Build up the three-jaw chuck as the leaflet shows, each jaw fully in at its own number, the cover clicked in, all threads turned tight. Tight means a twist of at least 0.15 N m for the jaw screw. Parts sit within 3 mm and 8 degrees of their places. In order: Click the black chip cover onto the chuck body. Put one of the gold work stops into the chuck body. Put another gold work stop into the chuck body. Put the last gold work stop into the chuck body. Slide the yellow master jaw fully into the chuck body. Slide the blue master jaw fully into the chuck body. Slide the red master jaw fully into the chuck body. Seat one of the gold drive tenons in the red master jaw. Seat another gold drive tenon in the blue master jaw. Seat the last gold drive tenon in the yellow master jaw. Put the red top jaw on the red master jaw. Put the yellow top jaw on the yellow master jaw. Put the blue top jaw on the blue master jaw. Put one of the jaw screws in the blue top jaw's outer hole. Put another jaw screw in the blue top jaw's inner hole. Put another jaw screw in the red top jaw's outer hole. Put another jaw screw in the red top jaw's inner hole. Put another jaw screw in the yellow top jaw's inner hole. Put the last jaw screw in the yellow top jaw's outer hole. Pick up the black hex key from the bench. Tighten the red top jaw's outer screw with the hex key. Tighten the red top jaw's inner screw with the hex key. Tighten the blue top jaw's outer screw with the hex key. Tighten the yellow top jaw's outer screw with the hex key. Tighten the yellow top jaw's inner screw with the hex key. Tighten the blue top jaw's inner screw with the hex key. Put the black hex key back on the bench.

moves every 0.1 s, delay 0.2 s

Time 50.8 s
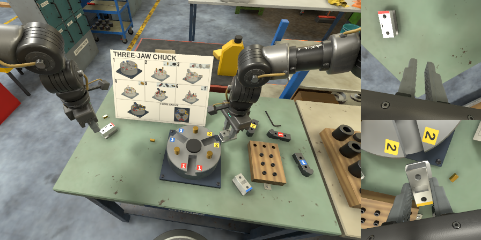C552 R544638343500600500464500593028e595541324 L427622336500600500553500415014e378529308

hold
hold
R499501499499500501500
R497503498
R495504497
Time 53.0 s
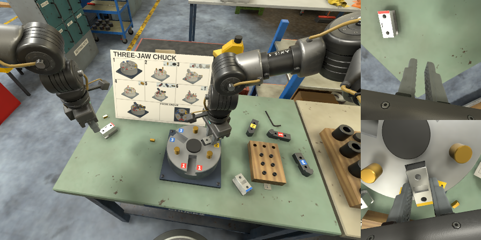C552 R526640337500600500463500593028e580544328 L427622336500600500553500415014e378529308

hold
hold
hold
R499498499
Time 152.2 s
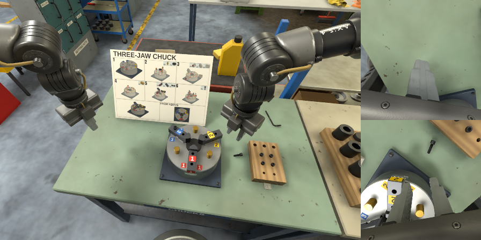C552 R546627331505600504559500420028e596531323 L425621337500600500561500579000e377529308

R516545499500527499500e504533502
R513538499500523499500
R510529499500518499500
R507520499501513499500
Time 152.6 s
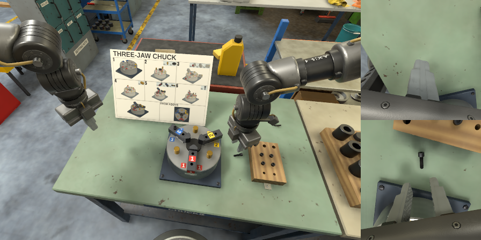C552 R551643331508600502529500404028e598541323 L425621337500600500562500579000e377529307

R504512499501507499500
hold
R500500500500500500500
hold
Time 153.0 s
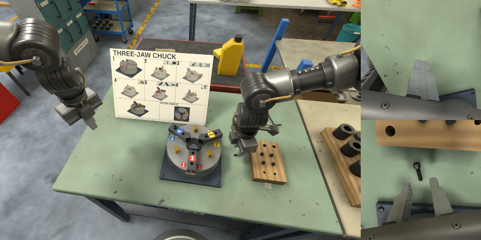C552 R554650331509600502514500401028e598548324 L425620337500600500561500579000e377529307

hold
R500504500
R500508500
R500513501
R500515502
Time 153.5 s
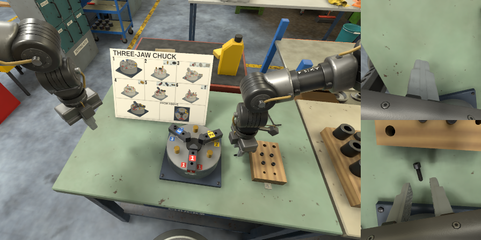C552 R554651331509600501514500401028e598549324 L425620337500600500561500579000e377529307

R501517501
R501517500
R501514500
R501510500
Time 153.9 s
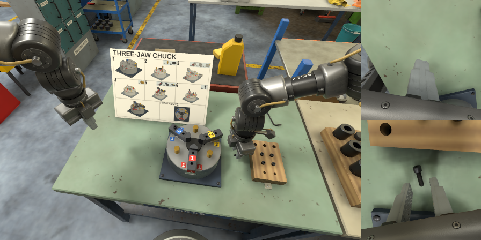C552 R554657331509600501514500401028e598554324 L425620337500600500561500579000e377529307

hold
hold
hold
R500500499500500500472
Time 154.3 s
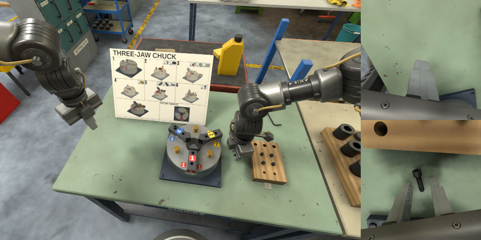C552 R555660331509600502514500401028e598556324 L425620337500600500561500579000e377529307

hold
hold
R500500500
hold
hold
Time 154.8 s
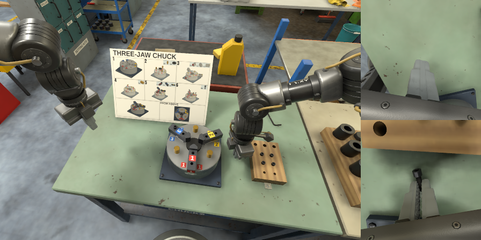C552 R555660331509600502514500401005e598556324 L425620337500600500561500579000e377529307

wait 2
R499494500 L503499500501504501528
R499487500 L506497500502509502500
R498478500 L510494501504516504500
R498472499 L514492502505521505500
R497464499e501471499 L519490502507528506500e524478509
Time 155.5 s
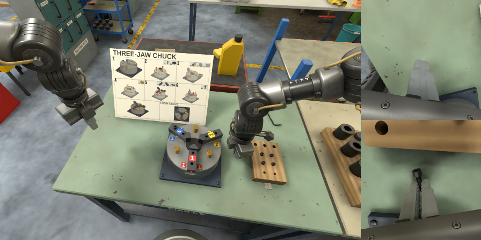C552 R554657331509600502514500401005e598553324 L427620337498600502567500574007e379528308

R497459500500497500500e499467499 L521489502508532506500e524475507
R492461501500487497500 L523487502510535505500e520477504
R487466502501475494500 L524487502510535503500
R482471504503465492500e465467507 L525487503511535502500
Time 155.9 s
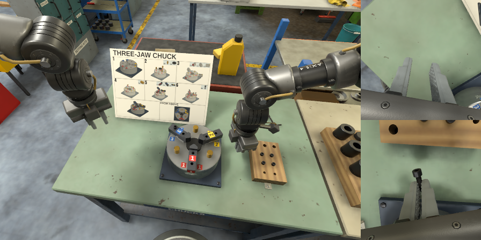C552 R553645331509600502515501401005e598545323 L433617337493599511587500549028e386521311

R480473506504461492500e461461504 L525488504511535501500
R480476506505461492500 L526488503511535500500
R481476506506462493500 L527487502511535499500e490507497
R482476506507463495500 L529487501511535497500e484511495
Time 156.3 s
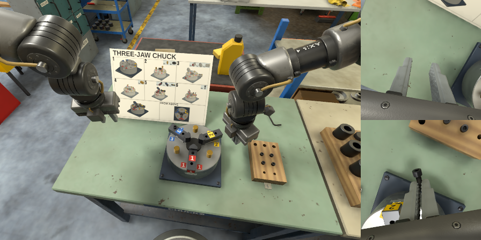C552 R546631333516598512559500419005e584528325 L444611339500596529600500498028e390517311

R481477507507463495500 L529487501510535496500e480513493
R480479506508462496500 L529487501510535494500e477514490
R478480506508462497500 L529487500509535493500
R478482505509462499500 L528487499508535492500
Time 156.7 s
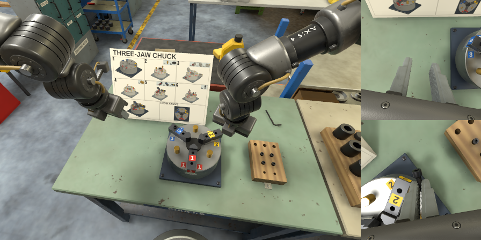C552 R540624335514595526587501452005e578522325 L453607340517591537591500458028e385520310

R478484505509462500500 L529487498508535492500
R478487505509462501500 L530486498507535490500
R477489505509462502500 L530486497506536490500
R477491503509461503500 L529487496504536489500e493515498
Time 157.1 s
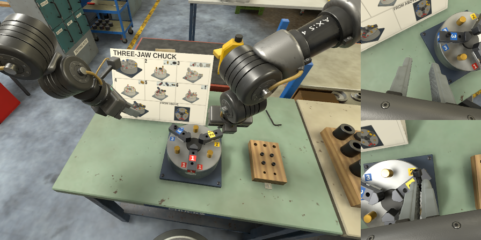C552 R531616337497591542600501507005e582519323 L466601339545583532558500418028e375529306

R477492502508461504500 L528489496503534489500
R477494501507461505500 L528495496502528491500
R477496501507461506500 L528503496501521493500
R477497501506461508500 L526512497500512496500
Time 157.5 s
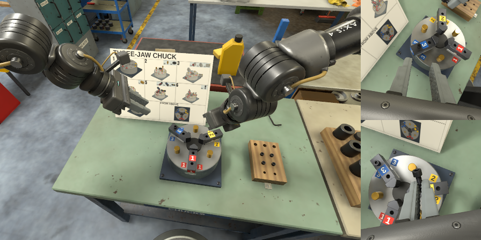C552 R521612338471585544583500555005e598528321 L477597338566574510516500401028e375534307

R477497500505461509500 L522517499
R477496499504461509500 L517517500
R477496497503461509500e515521494 L514514500
R477499496502464509500e503517500 L510511500
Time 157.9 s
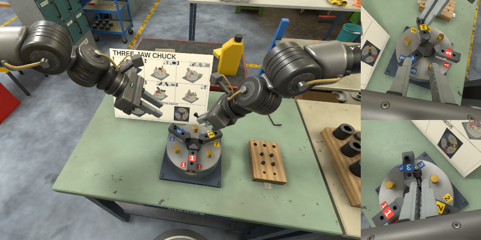C552 R512611338444578528546500589005e612542317 L486601337570571500501500400028e381539312

R478503496501470508500e491514505 L507508500
R481508497501482505500e488511508
R484511499500492502500e486508508
R488511499e490507507 L500499499
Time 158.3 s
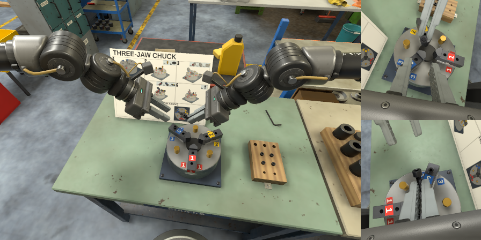C552 R504611337430571502503500600005e610547318 L490605337571571501501500400028e384541314

R492510498e493508505
hold
R499501500
hold
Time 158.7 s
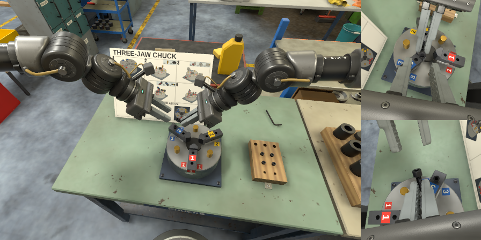C552 R500614337429570499499500600005e608549320 L490605337571571501501500400028e384541314

hold
hold
L504504499
L508508499501500500500
L511511499
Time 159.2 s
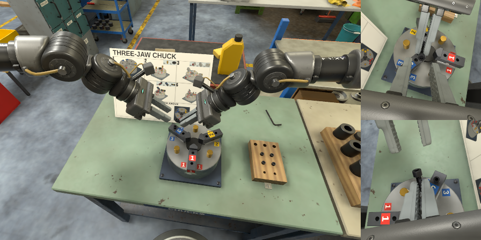C552 R500615337429570499500500600005e607549320 L490605337571571501501500400028e384542314

L512510500501499501500
L512510499
L510510499
L506507500
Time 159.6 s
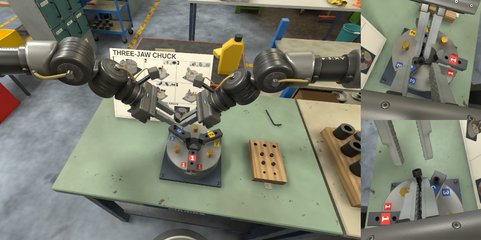C552 R500615337429570499500500600005e607549320 L494609337570571502501501400028e388544317

hold
hold
L500500499500500500472
hold
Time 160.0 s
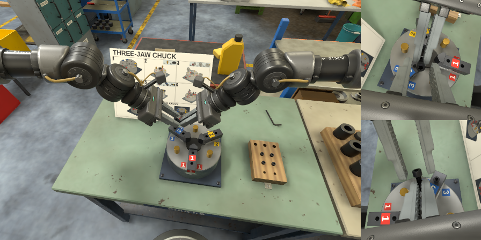C552 R500615337429570499500500600005e607549320 L496611337570572502502501400028e390545318

hold
hold
hold
hold
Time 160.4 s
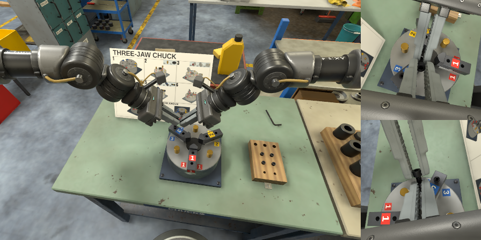C552 R500615337429570499500501600005e607549320 L496611337570572502502501400012e390546318

R500500500500500500520
hold
L500499500
hold
R502498500 L500500500500501501500
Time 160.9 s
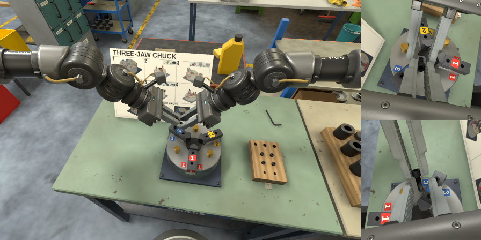C552 R500615337429570499500500600025e607549320 L496611336570572502502501400012e390546318

R506494500 L500502500500503503500
R512488500 L501503500500505505500
R517483499 L503504499500507508500
R525483500500501498500 L504506499501510512500e528479511
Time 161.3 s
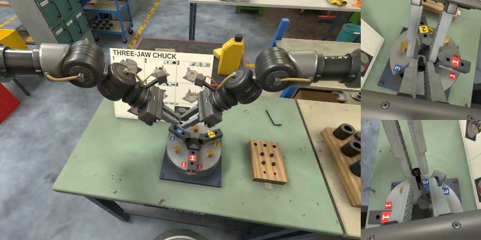C552 R501613337429570499500500600025e608549319 L497611337568573500499501400012e391545318

R534488501500504493500 L504508498502512515500e537474512
R542498501500508488500 L504508499503514516500
R546505502499510485500 L504508499503515517500
R546510501498511483500 L503508500504515517500
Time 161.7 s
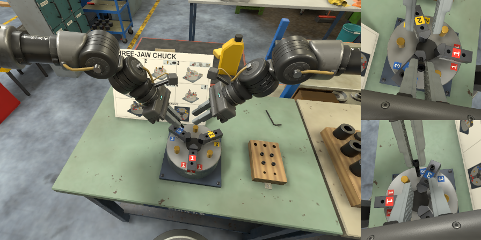C552 R511608337433574502503500600025e614543315 L498614336556583493486501401012e400538322

R547511502498512483500 L503508501504514516500
R548512501497513482500e504481494 L503508502505514516500
R549511501496513482500e502481495 L503507501506514516500
R548510500495512482500e499483497 L503507501507514515500
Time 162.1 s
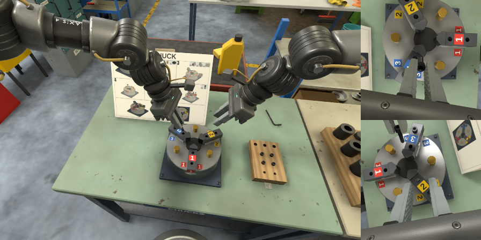C552 R530612338451587509518500598025e619537311 L499617336534593488466500406012e417530325

R548511500495512482500e499487498 L503507501508514515500
R548510500494512483500e497489499 L503506503508514514500
R548510500493512483500e497490500 L503505503507512512500
R544509499493511484500 L502505502506509509500
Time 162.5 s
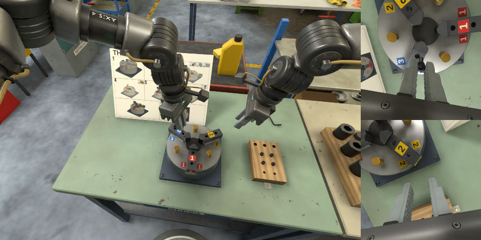C552 R548616338474596509535500594025e620531309 L500620337513599493449500414012e435524325

R538508499494510486500 L502503501505507506500
R529506499495508489500 L500501501503504504500
R522504499496506492500 L499500500501502502500
R514502499497503495500
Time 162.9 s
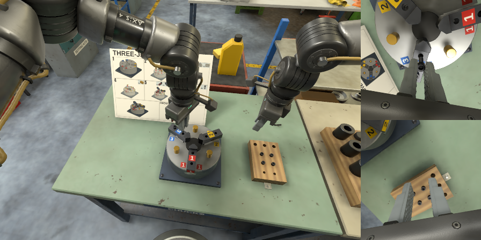C552 R566620338496600502549500587025e619528310 L501622338500600500438500421012e449521323

hold
L500500500
hold
hold
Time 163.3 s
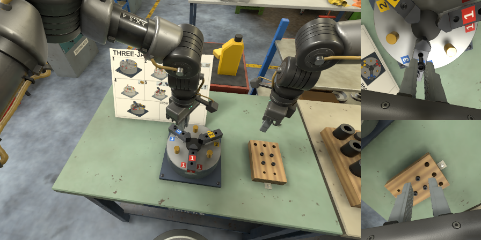C552 R570621338500600500551500586025e618528310 L501622338499600500438499422012e449521323

L500503500
R500500500 L501505499501499499500
L501506499
L500506499
L499506500
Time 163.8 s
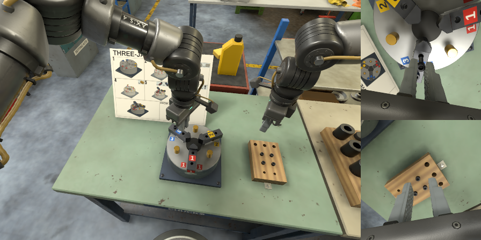C552 R570621338500600500551500586025e618528310 L501623338500600500439501421012e449522323

L500506500
hold
hold
hold
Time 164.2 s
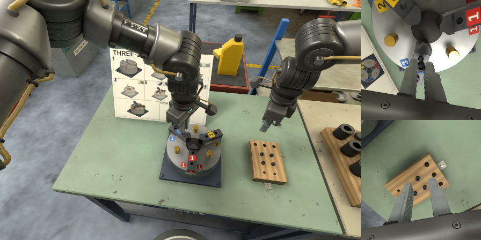C552 R570621338500600500551500586025e618528310 L501626338500600501439501421012e450524324

L499503500
L499506500
L499509500
L500509500
L500509500
